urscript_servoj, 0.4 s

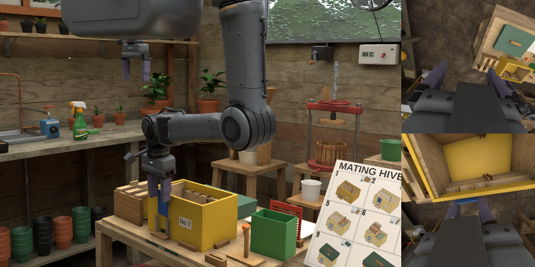R joints 3 10 -77 97 4 -83 79, 171 82 946, 11 5 -99, -9 -99 -6, 43. L joints -37 122 19 107 -61 17 127, 432 456 1264, 0 0 -100, 0 -100 0, 94. Torso joints 776. Base. Camera -721 -776 1338, 77 61 -17, 62 -78 1
servoj([0.0457, 0.1827, -1.3503, 1.6926, 0.0686, -1.4474, 1.3864]) # right
rq_move(139) # right
servoj([-0.6542, 2.1293, 0.3251, 1.8604, -1.0595, 0.3045, 2.2129]) # left
rq_move(0) # left
set_torso([0.776])
set_base([0.000, 0.000, 0.0000])

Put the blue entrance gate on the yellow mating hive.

servoj([0.0382, 0.1627, -1.3330, 1.6420, 0.0613, -1.4307, 1.3742]) # right
rq_move(165) # right
